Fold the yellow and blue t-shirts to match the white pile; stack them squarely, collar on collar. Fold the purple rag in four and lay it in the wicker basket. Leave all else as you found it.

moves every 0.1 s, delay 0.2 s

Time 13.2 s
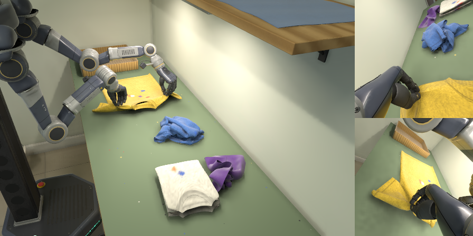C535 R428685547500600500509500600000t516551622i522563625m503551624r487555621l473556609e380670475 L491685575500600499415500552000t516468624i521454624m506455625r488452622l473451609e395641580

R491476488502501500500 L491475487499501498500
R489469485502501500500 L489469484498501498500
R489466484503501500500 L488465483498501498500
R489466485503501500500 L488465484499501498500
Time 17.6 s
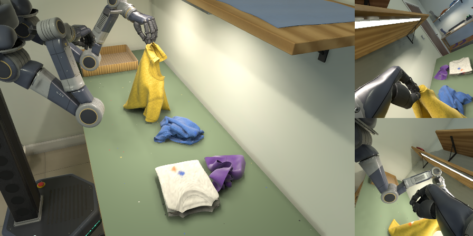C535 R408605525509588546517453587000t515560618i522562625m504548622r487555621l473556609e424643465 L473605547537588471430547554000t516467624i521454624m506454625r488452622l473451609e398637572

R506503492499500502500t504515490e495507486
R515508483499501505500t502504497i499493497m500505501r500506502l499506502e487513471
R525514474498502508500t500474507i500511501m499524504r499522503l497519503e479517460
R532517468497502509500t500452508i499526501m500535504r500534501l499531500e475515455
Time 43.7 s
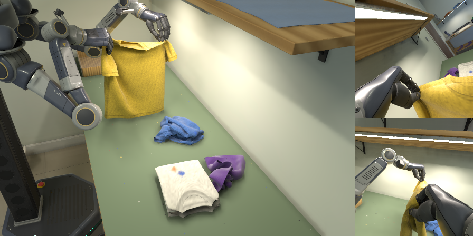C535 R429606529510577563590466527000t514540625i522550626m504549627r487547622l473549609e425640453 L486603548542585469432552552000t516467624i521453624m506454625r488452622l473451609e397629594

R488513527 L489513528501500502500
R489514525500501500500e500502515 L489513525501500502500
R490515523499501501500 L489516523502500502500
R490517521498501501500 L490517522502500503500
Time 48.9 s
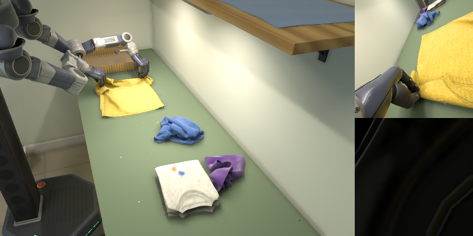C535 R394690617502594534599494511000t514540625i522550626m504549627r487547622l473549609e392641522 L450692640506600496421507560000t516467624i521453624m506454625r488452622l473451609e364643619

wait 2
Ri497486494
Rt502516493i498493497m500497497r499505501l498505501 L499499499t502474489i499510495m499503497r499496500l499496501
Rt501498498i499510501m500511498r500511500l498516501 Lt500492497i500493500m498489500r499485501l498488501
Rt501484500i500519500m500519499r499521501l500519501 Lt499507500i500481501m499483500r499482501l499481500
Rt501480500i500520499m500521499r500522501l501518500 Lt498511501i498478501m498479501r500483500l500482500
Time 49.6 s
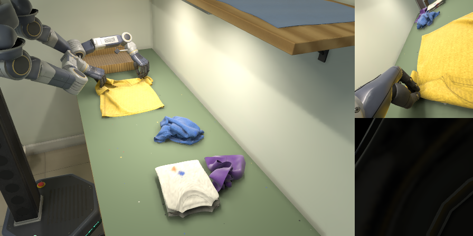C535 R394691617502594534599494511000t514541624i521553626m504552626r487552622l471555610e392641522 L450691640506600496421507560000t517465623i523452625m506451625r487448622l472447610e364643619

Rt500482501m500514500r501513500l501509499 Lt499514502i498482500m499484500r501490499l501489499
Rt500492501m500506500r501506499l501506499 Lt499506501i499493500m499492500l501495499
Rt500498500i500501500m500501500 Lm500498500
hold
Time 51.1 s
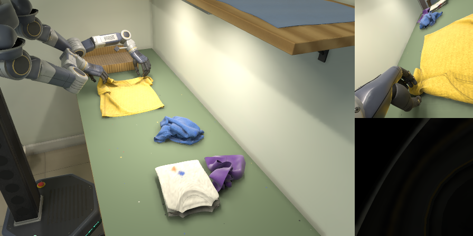C535 R391686621499594535597492524036t515521624i521572625m504572625r488572622l473574610e393640522 L449688645508600494419510558031t515476625i521430625m504430625r487430622l472428609e364641621

R497481494498489498500e514495496 L495482504499495499500
R498478492497490498500 L494481503499495499500
R499477490497490498500 L493480501500495499500
R500479489497489498500 L492480500500495499500
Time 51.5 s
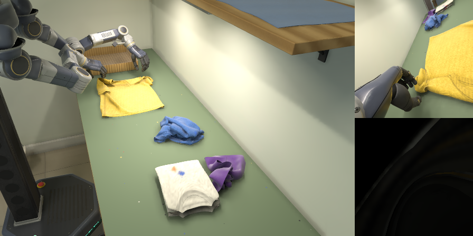C535 R389678619497595531591490540036t515521624i521572625m504572625r488572622l473574610e398638520 L447680647511599493416513553031t515476625i521430625m504430625r487430622l472428609e361641622

R501481488497490498500 L493481499499495499500
R503484487497494498500 L494484498499496500500
R504487486497498499500 L495486497500497500500
R504488485497499500500 L495486498500497500500
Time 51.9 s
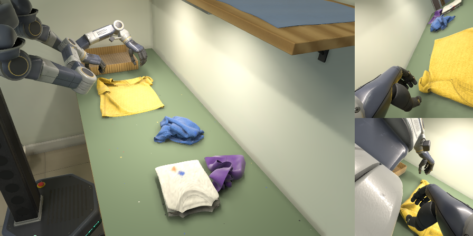C535 R390670614496596526584489553036t515521624i521572625m504572625r488572622l473574610e404638516 L445672648512599493412514546031t515476625i521430625m504430625r487430622l472428609e357643622

R505488482496499499500 L495486498500497501500
R506488479496499499500 L495486497501497501500e495499504
R507489477497499499500e512498491 L495487496501497501500e494499503
R509489476497499499500 L494487497500497500500
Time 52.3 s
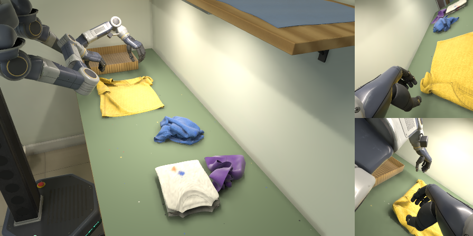C535 R392665606496598521583491554036t515521624i521572625m504572625r488572622l473574610e408638513 L443667647512599494410513542031t515476625i521430625m504430625r487430622l472428609e355644623

R509489474496500499500 L495487497500497500500
R509491471496500500500 L495488497500496501500
R511491470496499500500 L494488497500497501500
R512491468496499499500e514501481 L494489496500497500500
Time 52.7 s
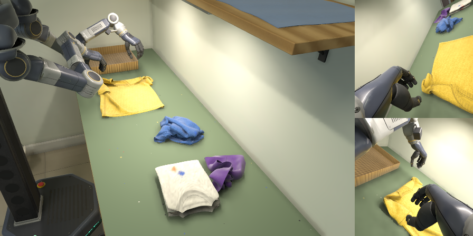C535 R397660595497599516583493555036t515521624i521572625m504572625r488572622l473574610e413638507 L441661646511599495408512537031t515476625i521430625m504430625r487430622l472428609e353644624

R513491465496499499500e514501479 L495489496500497500500
R514492463496499499500e512503476 L495490496500497501500
R514493462496499499500e511504474 L495490496501497501500
R515494461496499499500e511504472 L494491496501497501500
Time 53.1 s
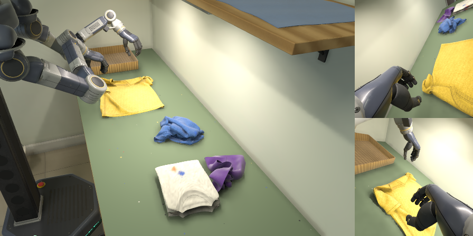C535 R403657580498599511582495557036t515521624i521572625m504572625r488572622l473574610e419639497 L438657645510599496406511533031t515476625i521430625m504430625r487430622l472428609e352644624

R517494459496499499500e510505469 L494491496500497501500
R518495457496499499500e508506465 L495492495500497500500
R519496455496499499500e506506462 L495493495500497500500
R520497454496499500500e504506459 L494494495500497501500
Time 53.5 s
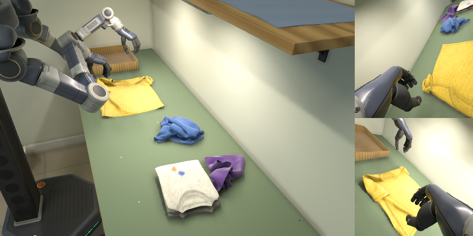C535 R410654562499600506581497559036t515521624i521572625m504572625r488572622l473574610e423642483 L436653644510599497405510528031t515476625i521430625m504430625r487430622l472428609e351645624

R520497454497500500500e500505457 L494494495500497501500
R516498462497500499500 L496495495500497500500
R511499472 L497497496
R506500485
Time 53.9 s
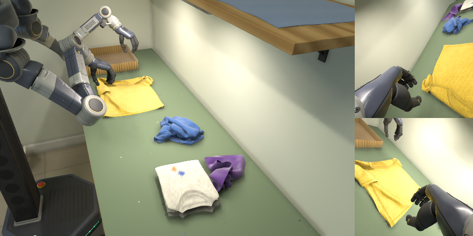C535 R419653542500600501581499559036t515521624i521572625m504572625r488572622l473574610e423644465 L434651642509600497403509524031t515476625i521430625m504430625r487430622l472428609e349646623

R502500495499500500500
L499499499
R499499500
L499499498t500504500i500496500m500496500r500496500l500496500
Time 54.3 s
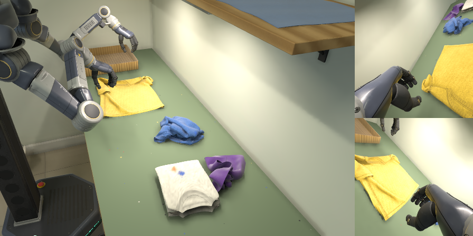C535 R420653539500600500580500560036t515521624i521572625m504572625r488572622l473574610e422645461 L434651642509600497403509523031t515476625i521430625m504430625r487430622l472428609e349646623

L496503494501503501500t500505500i500495500m500495500r500495500l500495500
L493507490501507501500m500496500
L489512485501512501500
L486515481501515501500
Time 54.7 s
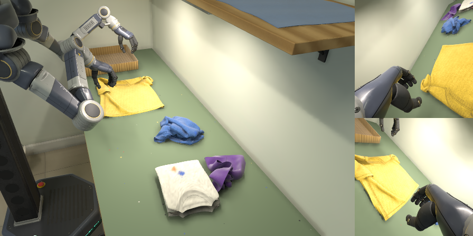C535 R420653539500600500580500559036t515521624i521572625m504572625r488572622l473574610e422645462 L432653640508600498404508528039t514480625i521426625m504426625r487426622l472424609e348647622

L486517481501516501500
L487517482501516502500
L487517483501516502500
L488517484501516501500
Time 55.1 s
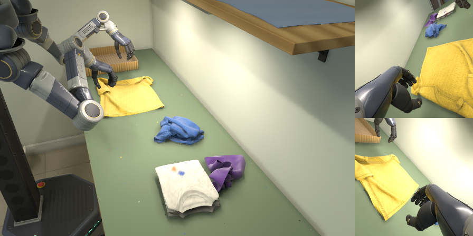C535 R420653539500600500580500559036t515521624i521572625m504572625r488572622l473574610e422645462 L426660632506600498414506550040t514481625i521425625m504426625r487425622l472424609e346651619

L490518485501516501500
L491518486501517502500
L492518488501517502500
L493518490501516502500
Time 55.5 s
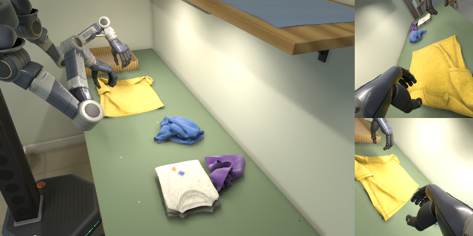C535 R420653539500600500580500559036t515521624i521572625m504572625r488572622l473574610e422645462 L422669626503600498429503571040t514481625i521425625m504426625r487425622l472424609e344653617

L495518492501516502500e501498503
L496518493501515501500
L497518495501511501500
L498519495500506501500
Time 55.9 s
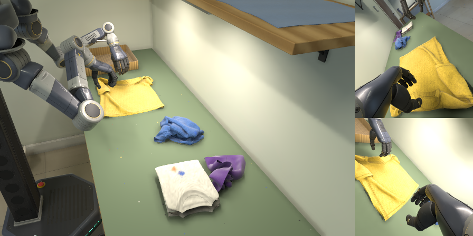C535 R420653539500600500580500559036t515521624i521572625m504572625r488572622l473574610e422645462 L419677623501600500449501586041t514481625i521425625m504426625r487425622l472424609e345653618

L498519496500503500500
L498519497500503499500
L499519497500503500500
L499519497500502500500
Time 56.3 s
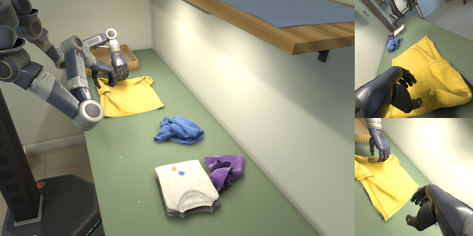C535 R420653539500600500580500559036t515521624i521572625m504572625r488572622l473574610e422645462 L419686621500600499456501590041t514481625i521425625m504426625r487425622l472424609e345655615

L499515498501502500500
L499510499
L499505499500501500500
hold
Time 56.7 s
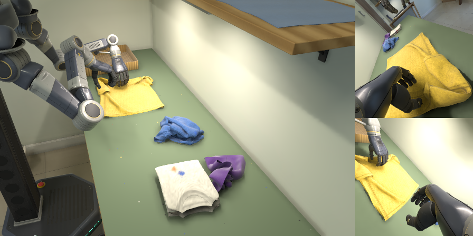C535 R420653539500600500580500559036t515521624i521572625m504572625r488572622l473574610e422645462 L419693621500600500458500591041t514481625i521425625m504426625r487425622l472424609e345656614

hold
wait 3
L500499499t501493500i500505500m500505500r500505500l500506500
hold
Li500505500m500505500r500505500
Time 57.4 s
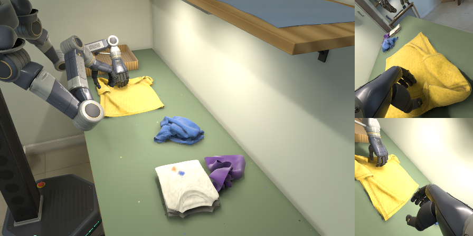C535 R420653539500600500580500559036t515521624i521572625m504572625r488572622l473574610e422645462 L419694621500600500459500591038t515480625i521426625m504426625r487426622l472425609e345656614

Lt500495500i500505500m500505500r500506500l500505500
Lt500496500i500505500m500505500r500505500l500505500
Lt500496500i500505500m500505500r500506500l500505500
Lt500496500i500505500m500505500r500506500l500505500
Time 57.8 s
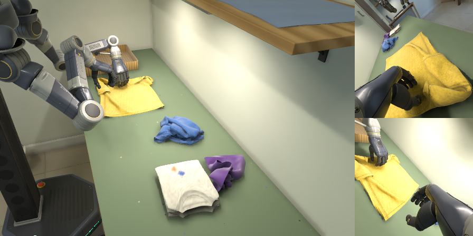C535 R420653539500600500580500559036t515521624i521572625m504572625r488572622l473574610e422645462 L419694621500600500459500591024t515472625i521433625m504434625r487434622l472432609e345656614

Lt500496500i500505500m500505500r500506500l500505500
Lt500495500i500505500m500505500r500506500l501505500
Lt500495500i500505500m500505500r500506500l501505500
Lt499495500i500506500m500505500r500506500l500505500
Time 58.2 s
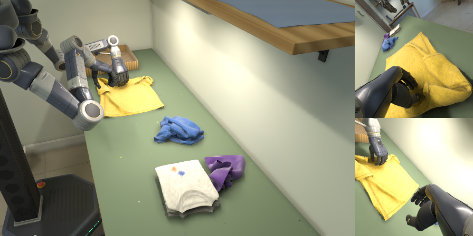C535 R420653539500600500580500559036t515521624i521572625m504572625r488572622l473574610e422645462 L419694621500600500459500591013t516467625i521439626m504440626r487441622l472439609e345656614

Lt499495500i500506500m500506500r500506500l500505500
Lt500495500i500506500m500506500r500506500l500505500
Lt500495500i500506500m500506500r500506500l500505500
Lt500494500i500506499m500506500r500505499l500505500
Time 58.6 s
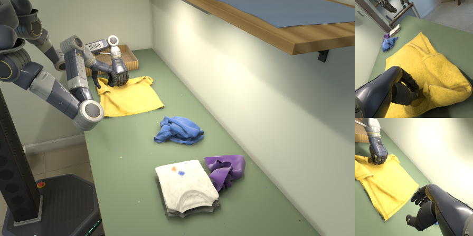C535 R420653539500600500580500559036t515521624i521572625m504572625r488572622l473574610e422645462 L419694621500600500459500591000t515461625i521446626m504446626r487448622l472445609e345656614

Lt500494500i500506499m500505500l500505500
Lt500493499
Lt501490496i500506498m500503498
Lt502481494i499512496m500506497
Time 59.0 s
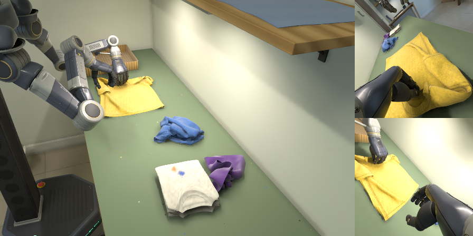C535 R420653539500600500580500559036t515521624i521572625m504572625r488572622l473574610e422645462 L419694621500600500459500591000t515459626i521449626m504451626r487453621l472451609e345656614

Lt503475490i498515494m501508496
hold
Lt503477491
hold
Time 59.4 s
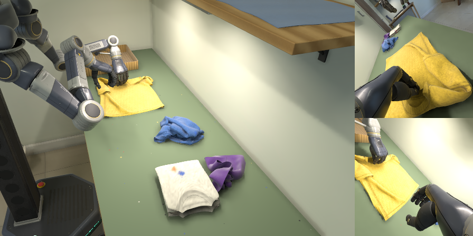C535 R420653539500600500580500559036t515521624i521572625m504572625r488572622l473574610e422645462 L419694621500600500459500591000t514455625i521449626m504452626r487453621l472451609e345656614

L499497500
L499493501
L498488504
L497485506m500507496
L497484509499500499500
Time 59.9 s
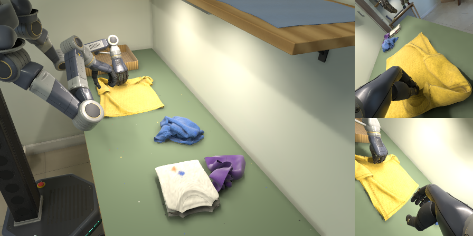C535 R420653539500600500580500559036t515521624i521572625m504572625r488572622l473574610e422645462 L419692622500600500459500591000t514455625i521449626m504452626r487453621l472451609e345655615

L497486511t501501499i500500499m500497499r500496500l500496500
L495489513498500499500
L495490515497500499500
L495492515497500499500t502494498i500502499m500500499
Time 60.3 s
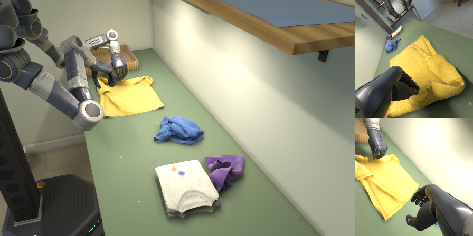C535 R420653539500600500580500559036t515521624i521572625m504572625r488572622l473574610e422645462 L418686626501600498459502591000t514457625i521449626m503451625r487451621l472450609e345653618

L496494512497500498500t503486496i500505498m500503499e499492508
L497497507t503485495
Lt502491497i500502499m500502500
L499499499t502498499i500499500m501500500
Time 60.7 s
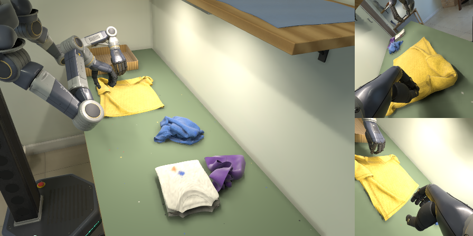C535 R420653539500600500580500559036t515521624i521572625m504572625r488572622l473574610e422645462 L416683632503600493459507591000t513458625i521451625m504450625r487449621l472447609e345649621

hold
Lt502496499
Lt502491497i499502499m500501499
Lt502490497
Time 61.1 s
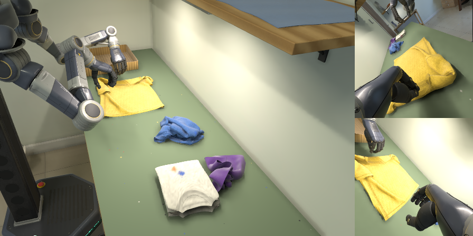C535 R420653539500600500580500559036t515521624i521572625m504572625r488572622l473574610e422645462 L416683633503600493459507591000t513459625i521452625m504450625r487449621l472447609e345649621

Lm500502499
Lt503487496i500504498m500503499
Lt503486496
Lt503490497i500503499m500502499
Lt502496499i500499500m500501500
Lt502498499m500500499
Lt502497499
Lt502494499
Lt503488496i499503498m500502499
Li499503499
Lt503492497i500502499m500502500
Lt503488496i500504498m500503499
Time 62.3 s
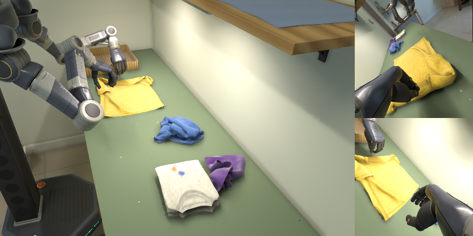C535 R420653539500600500580500559036t515521624i521572625m504572625r488572622l473574610e422645462 L416683633503600494459507591000t513458624i521451625m504449625r487449621l472447609e345649621

Lt503487496i499505498m500504499
Lt503493498i499501499m500502499
Lt503495499i499500500m500501500
Lt503493498
Lt503491497i500502499m501502499
Lt503492498i500502499m501502499
Lt503492498
Lt503491497i500502499m500502499
Lt503492497i500501499
Lt503493498m500501499
Lt503492498m500502499
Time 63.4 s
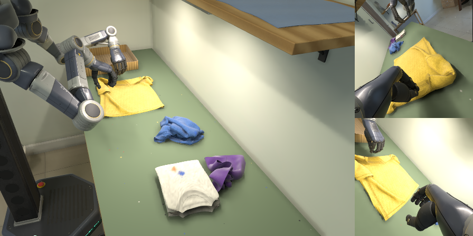C535 R420653539500600500580500559036t515521624i521572625m504572625r488572622l473574610e422645462 L416683633503600494459507591000t512459625i521452625m504449625r487449621l472447609e345649621

Lt503491497i500502499
Lt503491497
Lt503493498i500501499m500501499
Lt503494499i500500499
Lt503494498
hold
Lt503494498
L501499498i500498501m500501500r500499500l500499500
L507500495t503502500i500491502m500494501r500492501l499493501
L514500491501500501500t502514501i500484502m500484502r500485501l499487501
L521501487503500501500t502522500i500478500m500481501r500482500l500483500
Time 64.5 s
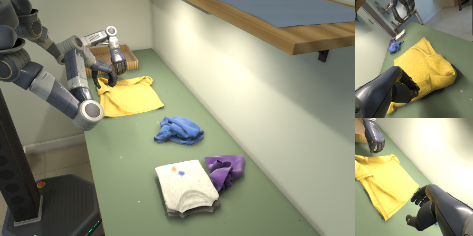C535 R420653539500600500580500559036t515521624i521572625m504572625r488572622l473574610e422645462 L417683632503600493459507591000t513458624i521449626m504448625r487447621l472445609e346649621

L523502486503500501500m500487499r501488499l501485499
L521502487503500501500t500510499m500491498r500491500l501490499
L517503489503499501500i500496499m500495499r500495500l501494500
L511505492
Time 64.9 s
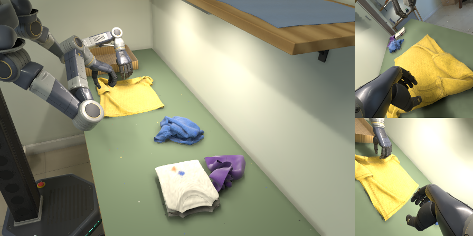C535 R420653539500600500580500559036t515521624i521572625m504572625r488572622l473574610e422645462 L427684627501600497459503591035t515479624i521428626m504430625r488430621l472427609e352648620

L505506495501500500500
L503508497
L502511498
L501514498
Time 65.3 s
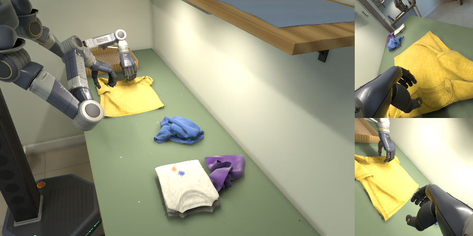C535 R420653539500600500580500559036t515521624i521572625m504572625r488572622l473574610e422645462 L430687625500600499459501591038t515480624i521427625m504427625r487426622l472424610e355648619

L500514498
L500511499
L500508499
L499504498
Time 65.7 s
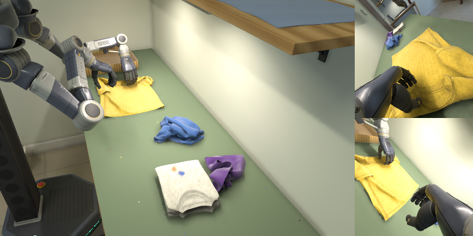C535 R420653539500600500580500559036t515521624i521572625m504572625r488572622l473574610e422645462 L431694624500600499458501591038t515480624i521427625m504427625r487426622l472424610e355649618

hold
hold
hold
hold
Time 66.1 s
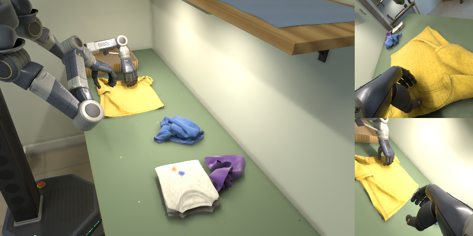C535 R420653539500600500580500559036t515521624i521572625m504572625r488572622l473574610e422645462 L431695624500600499458501591038t515480624i521427625m504427625r487426622l472424610e355650618

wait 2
Lt501500500
hold
Lt501498500i500501500m500501500r500502500
Lt500495500i500504500m500505500r500505500l500503500
hold
Lt500495500i500504500m500505500r500505500l500503500
Lt500496500i500504500m500505500r500505500l500504500
Lt500496500i500504500m500505500r500505500l500504500
